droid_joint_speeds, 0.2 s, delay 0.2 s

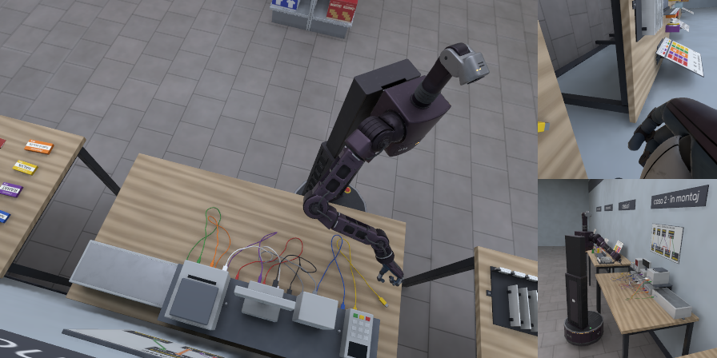R joints 19 51 -48 108 0 -43 1, 508 -228 971, 55 -46 -70, 64 77 0, 17, tips 14 19 91, 14 60 92, 5 37 62, -8 34 56, -18 33 50. Torso joints 842. Base. Camera 426 -771 2210, -36 23 -90, 43 90 6

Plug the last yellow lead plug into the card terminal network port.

[-0.05, -0.07, 0.01, -0.12, -0.08, 0.08, 0.00, 0.79, 0.000, 0.000, 0.000, 0.000, 0.000, 0.000, 0.000, 0.000, 0.000, 0.000, 0.000, 0.000, 0.000, 0.000, 0.000, -0.085, 0.000, 0.000, 0.00]
